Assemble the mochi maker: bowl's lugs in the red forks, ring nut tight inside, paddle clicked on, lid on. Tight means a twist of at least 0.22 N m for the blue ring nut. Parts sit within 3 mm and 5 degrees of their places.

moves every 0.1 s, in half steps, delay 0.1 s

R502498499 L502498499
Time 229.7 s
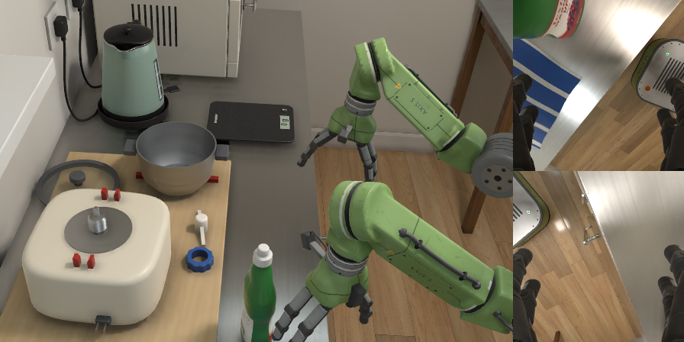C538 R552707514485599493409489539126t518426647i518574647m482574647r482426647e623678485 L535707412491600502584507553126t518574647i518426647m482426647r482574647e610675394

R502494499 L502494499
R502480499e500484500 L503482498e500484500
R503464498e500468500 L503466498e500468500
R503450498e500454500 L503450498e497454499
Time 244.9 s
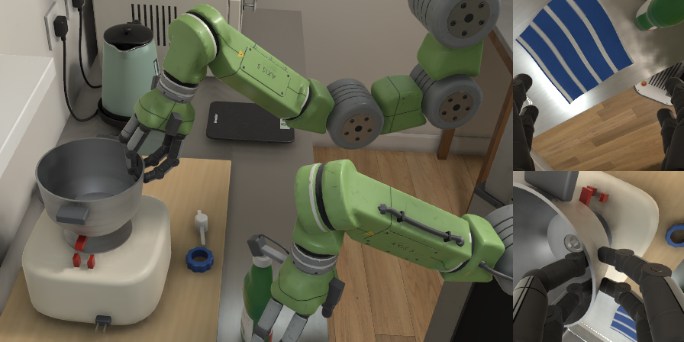C538 R459672461462592487587540530000t518492646i518506646m482506646r482493646e548653483 L519684389491600498557507582126t518574647i518426647m482426647r482574647e596651402

R505524497
R505524497
R504520500
R503514501
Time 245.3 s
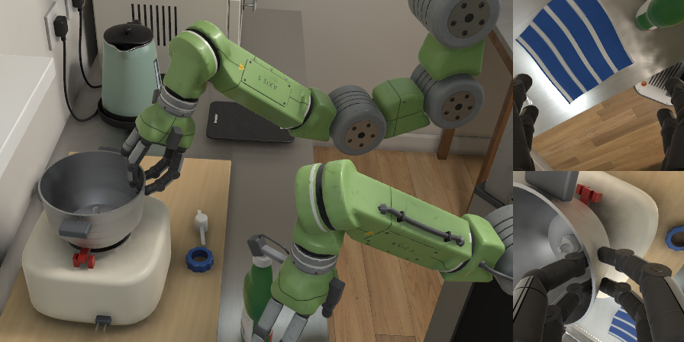C538 R459677461463592487587540530000t518492646i518506646m482506646r482493646e550656483 L519684389491600498557507582126t518574647i518426647m482426647r482574647e596651402

R503506501
R504506500
R503506498499500503500i499461471m499462470r499540468
hold
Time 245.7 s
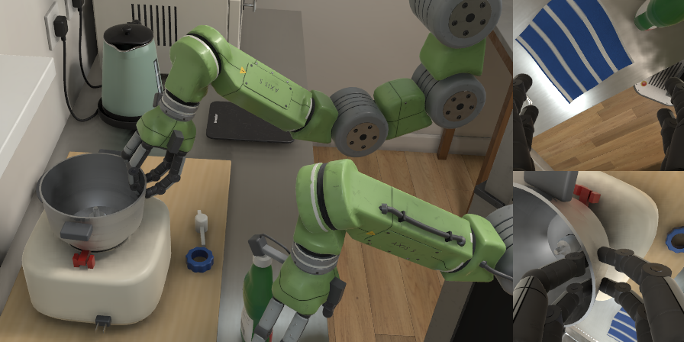C538 R459678461462592487586540530000t518492646i518506646m482506646r482493646e550656483 L520684389491600498557507582126t518574647i518426647m482426647r482574647e596651402

hold
hold
R501506497499500498500t501522487i499469480m499469479r499533478
Rt500508497i500489495m500488495r500512495
R502506499t500499500i500501500m500501500r500499500
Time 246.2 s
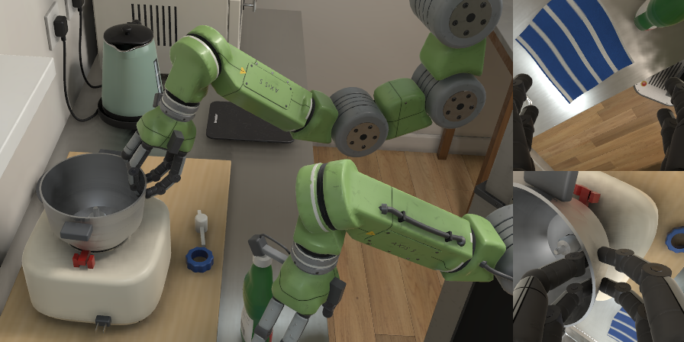C538 R459678461462592487587540530000t518492646i518506646m482506646r482493646e550656483 L520684389491600498557507582126t518574647i518426647m482426647r482574647e596651402

Rt500499500r500499500
Rt500499499i500502500m500502500r500499499
Rt500499499i500503500m500503500r500499499
Rt500495499i500508500m500507500r500495499
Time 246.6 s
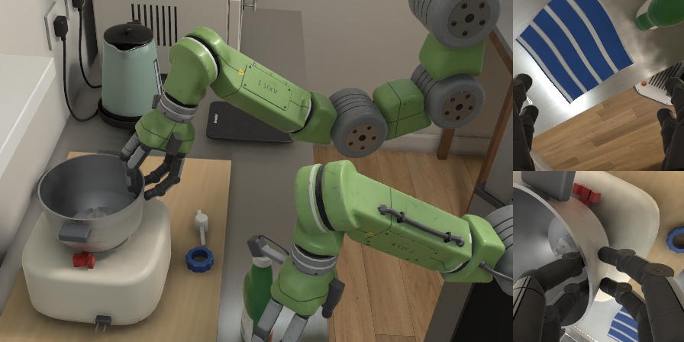C538 R459679461462592487586540530003t518489646i518508646m482508646r482490647e550657483 L519684389491600498557506582126t518574647i518426647m482426647r482574647e596651402

Rt500488500i500513500m500513500r500488499
Rt500483500i500517500m500516500r500483499
Rt500482500i500518500m500518500r500482500
Rt500487501i500516501m500516501r500485501
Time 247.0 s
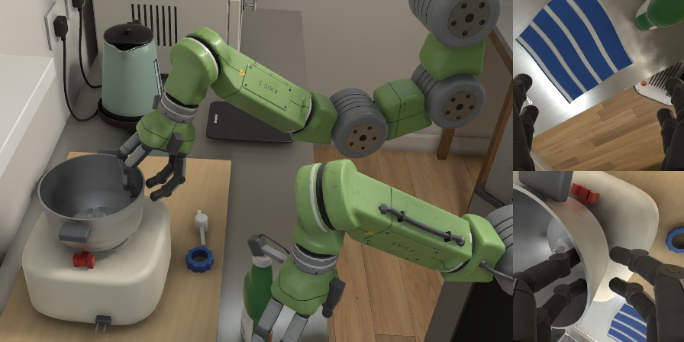C538 R459679461462592487586540530036t518472646i518524646m482524646r482474646e550657483 L520684389491600498557507582126t518574647i518426647m482426647r482574647e596651402

hold
Rt500497500i500506500m500506500
hold
R503496501
R504494500
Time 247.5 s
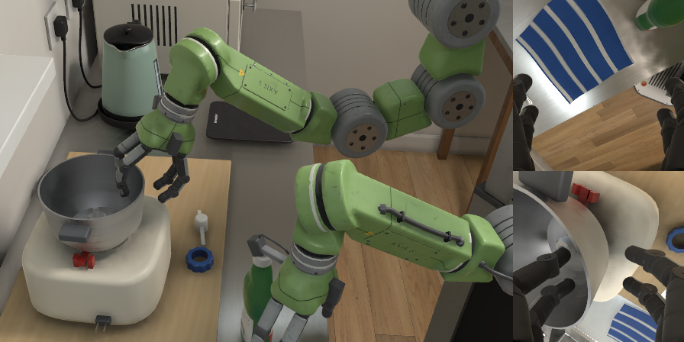C538 R459679461462592487587540530054t518465647i518535647m482534647r482466647e550657483 L519684389491600498557507582126t518574647i518426647m482426647r482574647e596651402

R504488500
R507472501
R513454502499504503500
R523440503495512503500
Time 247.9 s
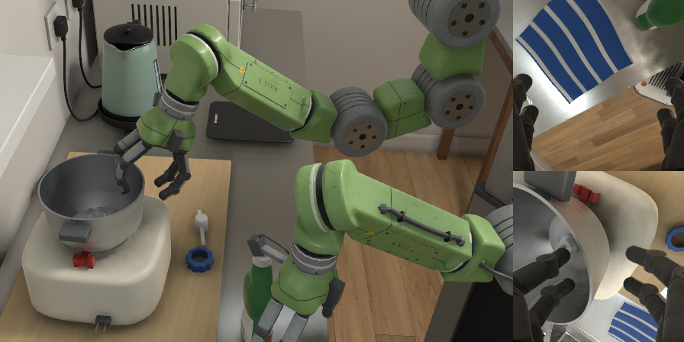C538 R459677461462592487586540530054t518465646i518535646m482535646r482466647e550656483 L519684389491600498557507582126t518574647i518426647m482426647r482574647e596651402

R537438504489524504500
R550452506482542505500
R559478508476558502500
R562508509469570494500
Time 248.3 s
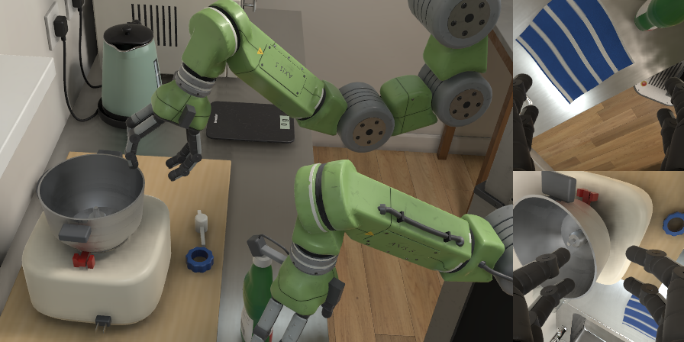C538 R467665462456589487589545507054t518465646i518535646m482535646r482465647e557656484 L519684389491600498557506582126t518574647i518426647m482426647r482574647e596651402

R559534510467578486500
R552554510467580477500
R545566511469580474500
R535568510473580472500
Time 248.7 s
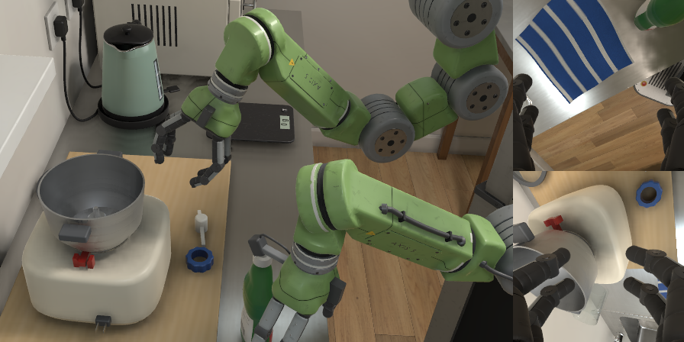C538 R477671464458590490583534457054t518465646i518535646m482535646r482465647e563661485 L520684389491600498557507582126t518574647i518426647m482426647r482574647e596651402

R527566508476576470500
R515562503482572469500
R507562501489568467500
R502562499493566467500
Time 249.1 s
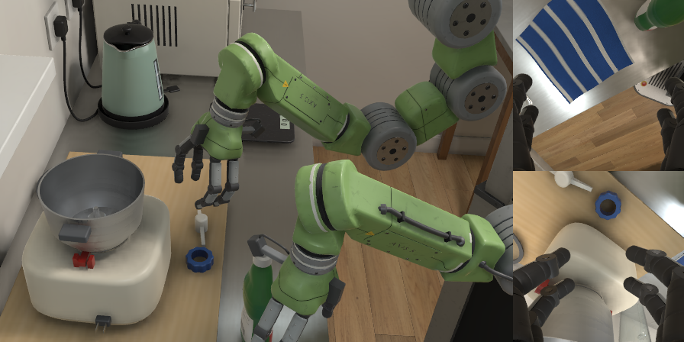C538 R483685466472596493552509415054t518465646i518535646m482535646r482465647e564665486 L520684389491600498557507582126t518574647i518426647m482426647r482574647e596651402

R500562500496566468500e468490493
R500564500499560473500e471496493
R500566500502550478500e475506493
R502570499501534486500
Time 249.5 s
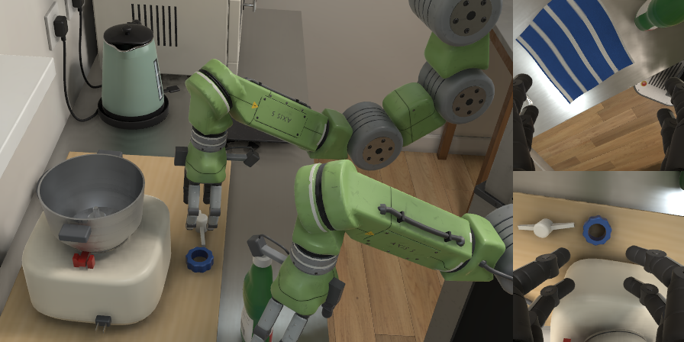C538 R483700466494600499504499400054t518465646i518535646m482535646r482465647e556665484 L519684389491600498557507582126t518574647i518426647m482426647r482574647e596651402

R502562499501520493500
R504548500501510497500
R504530500
R503512498
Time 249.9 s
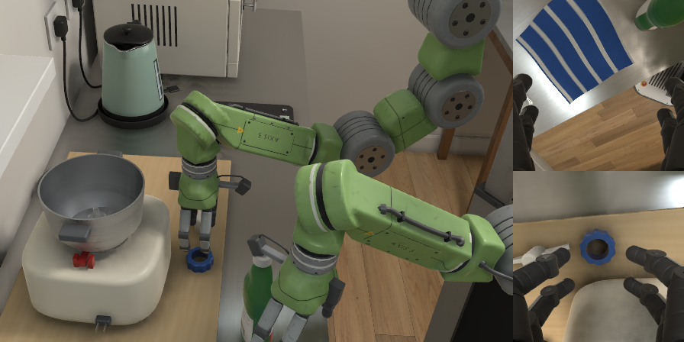C538 R483711466500600500491500400054t518465646i518535646m482535646r482465647e555669484 L519684389491600498557507582126t518574647i518426647m482426647r482574647e596651402

hold
hold
hold
R503508501
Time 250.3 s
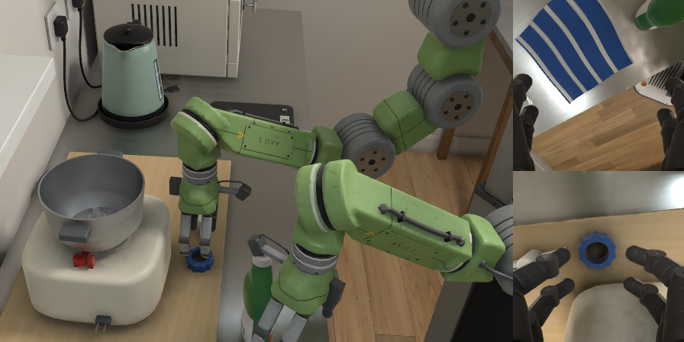C538 R483713466500600500491500400054t518465646i518535646m482535646r482465647e556670484 L520684389491600498557507582126t518574647i518426647m482426647r482574647e596651402

R503518501
R503532501
R503542501t500502500i500497500m500497500r500503500
R502544499t500505500i500495500m500495500r500505500
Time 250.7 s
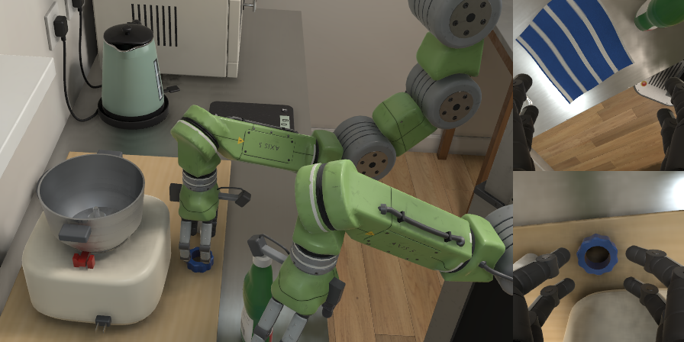C538 R483720466500600500491500400054t518465646i518535646m482535646r482466647e557672484 L519684389491600498557507582126t518574647i518426647m482426647r482574647e596651402

R502536499r500505500
R503524501t500505500i500495500m500495500r500505500
R503514501t500504500i500495500m500495500r500505500
R503506501t500505500i500495500m500495500r500505500
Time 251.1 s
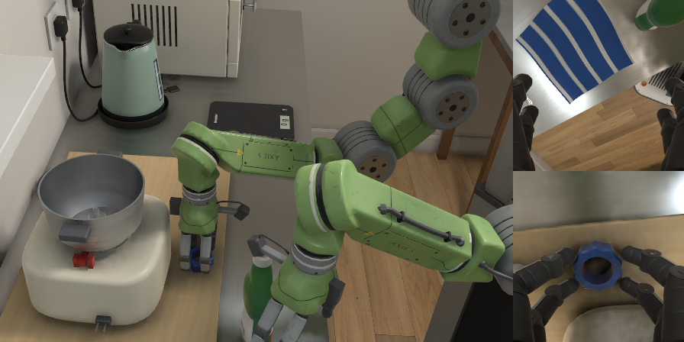C538 R483726466500600500491500400042t518471646i518529647m482529646r482472647e557674484 L519684389491600498557507582126t518574647i518426647m482426647r482574647e596651402

Rt500504500i500495500m500495500r500505500
Rt500499500i500501500m500495500r500500499
Rt500503499i500494498m500494498r500506498
R502496499t500508498i500487497m500489497r500513497
R502490499t500511497i500485496m500487496r500516496
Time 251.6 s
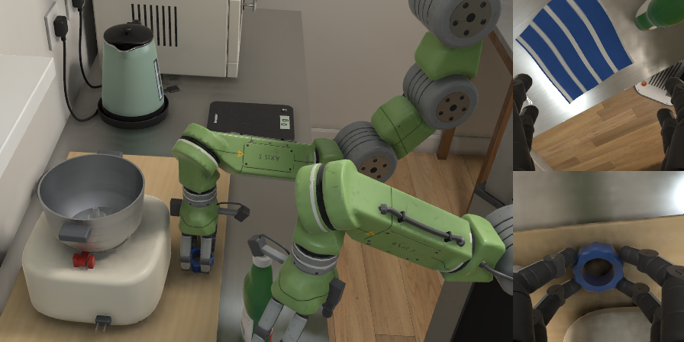C538 R483726466500600500491500400039t518472646i518527646m482525646r482473646e557674484 L520684389491600498557507582126t518574647i518426647m482426647r482574647e596651402

R502472499t500508498i500489497m500490497r500513497
R504454500
R504432500i500488497
R504422500
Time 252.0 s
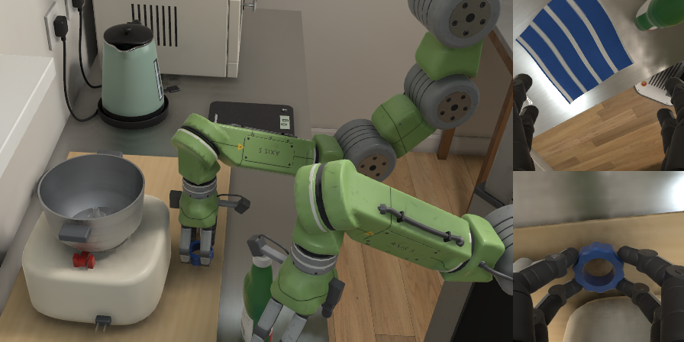C538 R483719466500600500491500400037t518474646i518527646m482525646r482474646e557673484 L519684389491600498557507582126t518574647i518426647m482426647r482574647e596651402

R502432499t500509498i500486497m500488497r500514496
R502454499t500510497i500484496m500486496r500516495
R502476499m500485496r500517495
Rt500511497i500483495
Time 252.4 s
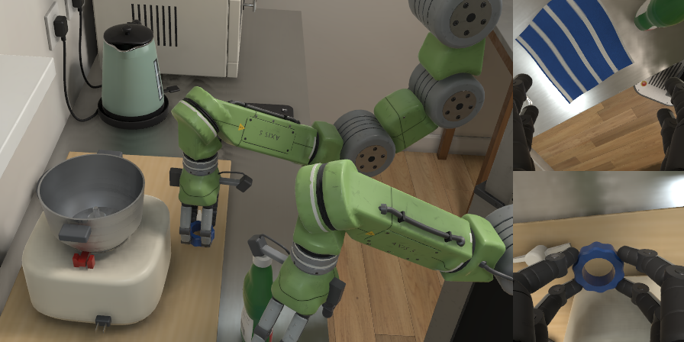C538 R483708466500600500491499400036t518474646i518527646m482525646r482475646e555668484 L520684389491600498557507582126t518574647i518426647m482426647r482574647e596651402

hold
hold
R503490501499492503500
R504480500499482507500
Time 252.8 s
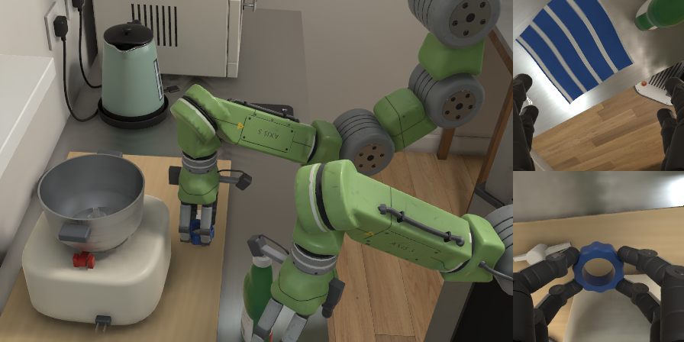C538 R483707466499600499493499400036t519474646i518527646m482524646r482475646e555667484 L519684389491600498557507582126t518574647i518426647m482426647r482574647e596651402

R504464500500468512500
R505454502500456516500
R505440502501444522500
R507432501501436527500
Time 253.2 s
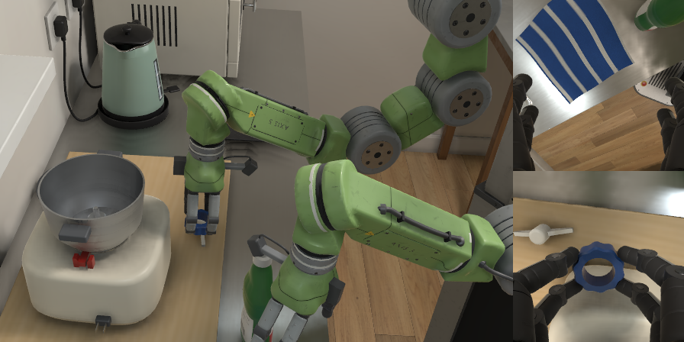C538 R483700466491600498516500401036t519474646i518527646m482524646r482475646e558666484 L519684389491600498557507582126t518574647i518426647m482426647r482574647e596651402

R506428499505432529500
R504428500510432529500
R499428498514430529500
R491430496517428527500
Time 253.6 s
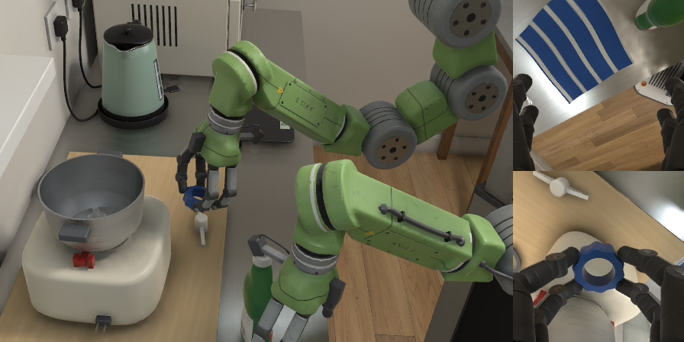C538 R482683466470595493564514424036t519474646i518527646m482524646r482475646e565663486 L520684389491600498557507582126t518574647i518426647m482426647r482574647e596651402

R480434493522424527500
R472436491526422526500
R464438488533418525500
R458440487537416525500
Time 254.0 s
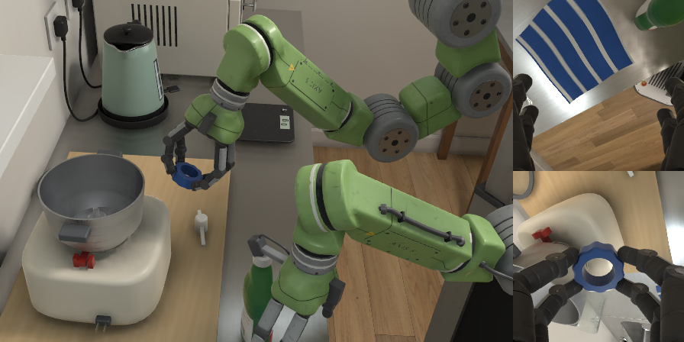C538 R477672465459591490587535465036t519474646i518527646m482524646r482475646e564660486 L520684389491600498557507582126t518574647i518426647m482426647r482574647e596651402

R450452485538416522500e467464491 Le499502498
R445464483540416519500
R436478481544416512500
R431490479543418508500
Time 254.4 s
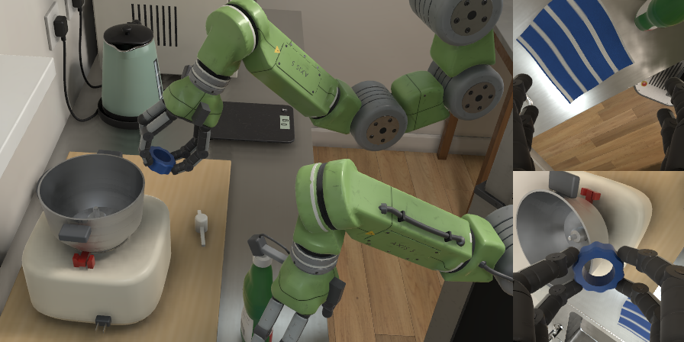C538 R466663461454588489583548530036t519474646i518527646m482524646r482475646e558653484 L520684389491600498557507582126t518574647i518426647m482426647r482574647e596652402

R432500481542420501500
R439510482539424496500
R447518484535430489500
R455524486530436483500
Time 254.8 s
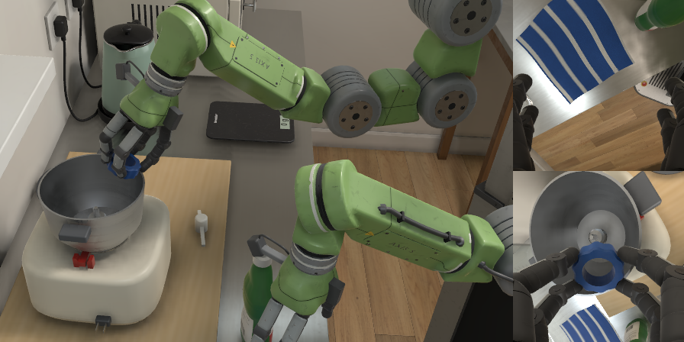C538 R452664457461592491551530581036t519474646i518527646m482524646r482475646e544644480 L519684389491600498557507582126t518574647i518426647m482426647r482574647e596652402

R461528488526440481500
R465532490524442477500
R469534490520444475500
R473532492518448474500
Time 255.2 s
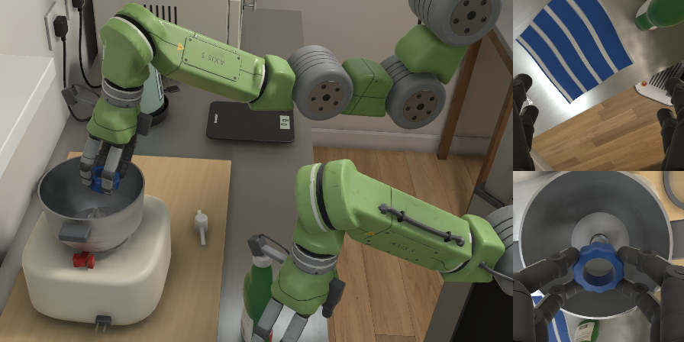C538 R444670455479598495514508599036t519474646i518527646m482524646r482475646e531634477 L519684389491600498557507582126t518574647i518426647m482426647r482574647e596652402

R480528493511456475500i501483495m501485495r501516495e433464483
R486522496509464479500i501483495m501485495r501516495e441480485
R495516498506474485500t499510497i501483495m501485495r501516495e457492490 Le495500498
R499506498504484491500i501483495m501486496r501516496e473490492 Le496494497
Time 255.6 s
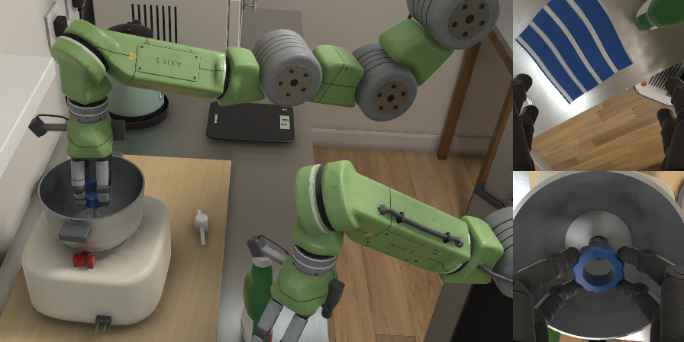C538 R439677454498600500483500599036t519474646i518527646m482524646r482475646e516625473 L519684389491600498557507582126t518574647i518426647m482426647r482574647e596652402

R503502498i501483495m501486496r501516496
R504500500500498500500i501483495m501486496r501516496
Ri501483495m501486495r501516495
R503498501i501483495m501486496r501516495
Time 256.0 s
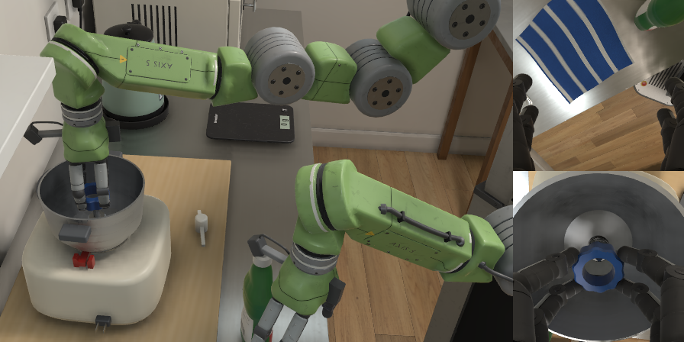C538 R440677454500600500480500598036t518474646i518527646m482524646r482475647e514624473 L520684389491600498557507582126t518574647i518426647m482426647r482574647e596652402

R502498499i501483495m501486496r501516495
R504506500i501483495m501486496r501516495
R504518500i501483495m501485495r501516495
R505532502i501483495m501485495r502516495
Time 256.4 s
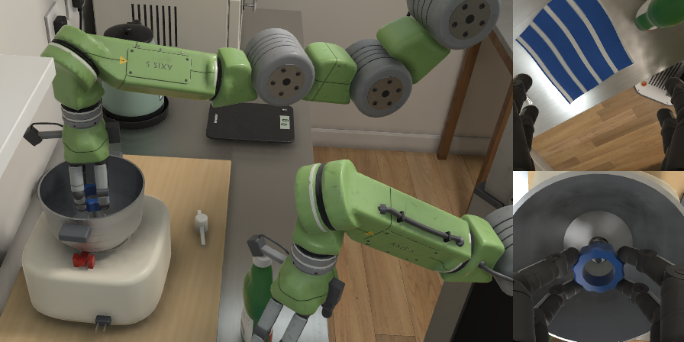C538 R439679454500600500480500598036t518474646i518527646m482524646r482475646e514625473 L519684389491600498557507582126t518574647i518426647m482426647r482574647e596652402

R505538502i502483495m502485495r502516495
R505542502i502483495m502486496r502516495
R504538500i502483495m502486496r502516495
R504532500498504501500i502483495m502486496r502516495
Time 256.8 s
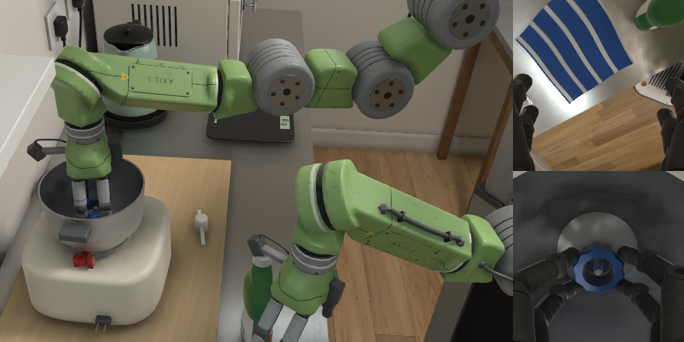C538 R440688454500600500480500598036t518474646i518527646m482524646r482475646e515631473 L519684389491600498557507582126t518574647i518426647m482426647r482574647e596652402

R503524498498512501500i502483495m502486495r502516495
R503516501500538500500i502483495m502485495r502516495
R503508501500566500500i502483495m502485496r502516495
R502502499501592502500i502483495m502485496r502516495
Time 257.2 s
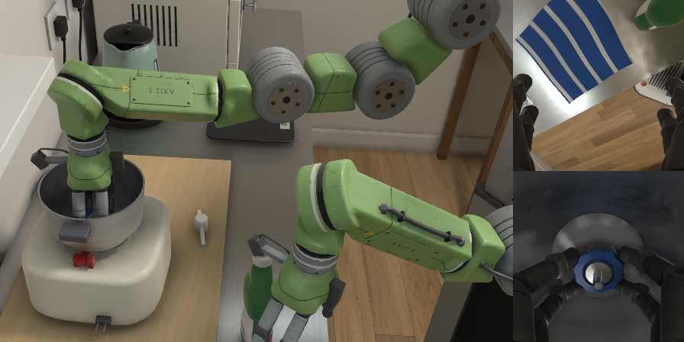C538 R440692454500600500498500600036t518475646i518527646m482525646r482475646e515633473 L520684389491600498557507582126t518574647i518426647m482426647r482574647e596652402

R502502499500606500500i502483495m502485496r502516495
R502502499500614500500i502483495m502485495r502516495
R503502501500616500500i502483495m502485495r502516495
R503502501500616500500i502483495m502485495r502516495
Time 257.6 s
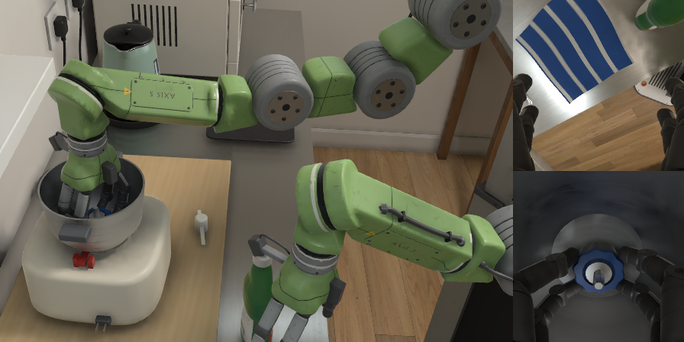C538 R440692454500600500566500575036t518475646i518527646m482525646r482475646e515637473 L520684389491600498557507582126t518574647i518426647m482426647r482574647e596652402

R503502501500614500500i502483495m502485496r502516495
R503502501500614500500i502483495m502485496r502516495
R503502501499616498500i502483495m502485496r502516495
R503502501499616498500i502483495m502485495r502516495
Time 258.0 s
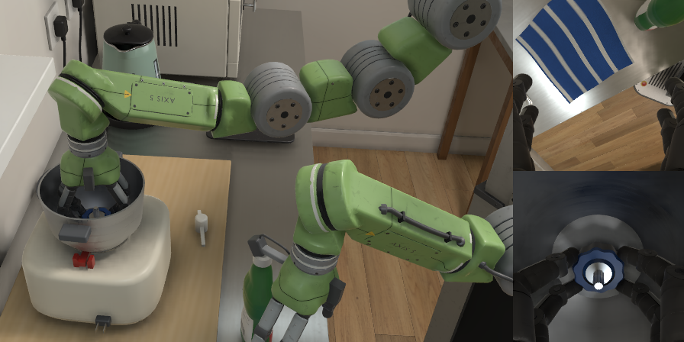C538 R440692454499600500600501504036t518475646i518527646m482525646r482475646e514640473 L520684389491600498557507582126t518574647i518426647m482426647r482574647e596652402

R503502501500616500500i502483495m502485495r502516495
R504502500500616500500i502483495m502485495r502515495
R504502500500616500500i502483495m502485495r502515495
R504502500499616498500i502483495m502486496r502516495
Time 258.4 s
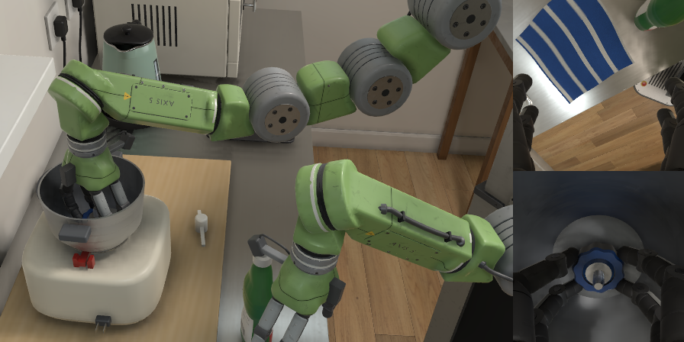C538 R439692454499600500564500423036t518475646i518526646m482524646r482475646e514643473 L520684389491600498557507582126t518574647i518426647m482426647r482574647e596652402

R504502500500614500500i502483495m502486496r502516495
R504502500500616500500i502484495m502486496r502516495
R504502500500616500500i502483495m502486496r502516495
R504502500497616499500i502484495m502486496r502516495
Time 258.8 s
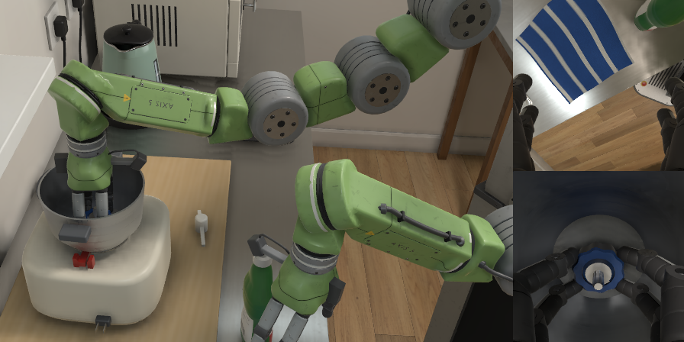C538 R439692454500600500499500400036t518474646i518526646m482524646r482475646e513644472 L520684389491600498557507582126t518574647i518426647m482426647r482574647e596652402

R504502500498614501500i502484495m502486496r502516495
R504500500500616500500i502484495m502486496r502516495
R503500498500616500500i502484495m502486496r502516495
R503502498498614501500i502484496m502486496r502516496
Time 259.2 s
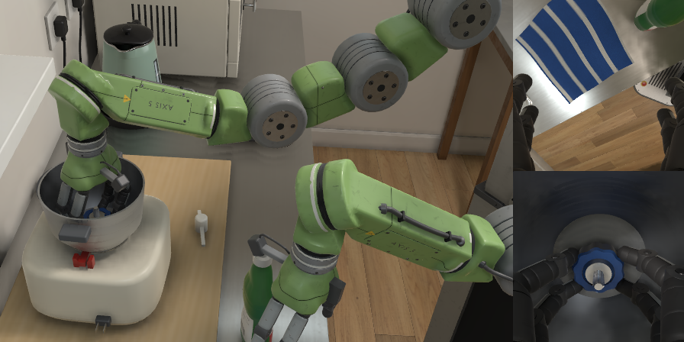C538 R439692454500600500427500432036t518474646i518526646m482524646r482475646e513645473 L520684389491600498557507582126t518574647i518426647m482426647r482574647e596652402

R503500498498610501500i502484496m502486496r502516496
R503500498500590500500i502484495m502486496r502516495
R503502498500564500500i502484495m502486496r502516495
R503500498500536500500i502484495m502486496r502516495
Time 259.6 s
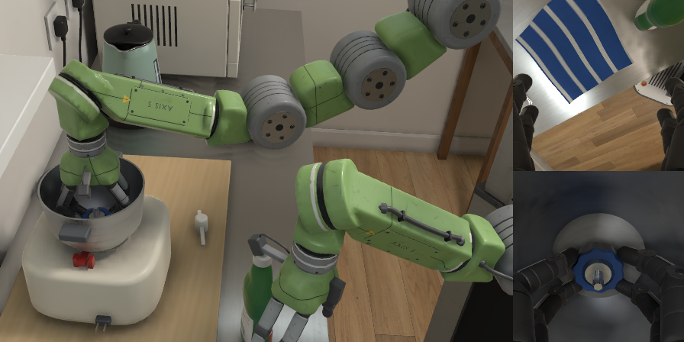C538 R439692454500600500400500498036t518474646i518526646m482524646r482475646e513646472 L520684389491600498557507582126t518574647i518426647m482426647r482574647e596652402

Ri502484496m502486496r502516495
Ri502484495m502486496r502516495
Ri502484495m502486496r502516495
Rt500508498i502488497m502490497r502512497
R503500498500498500500t500503499i501496499m501496499r501504499
R503500498500496500500t500499500i500501500m500501500r500499500
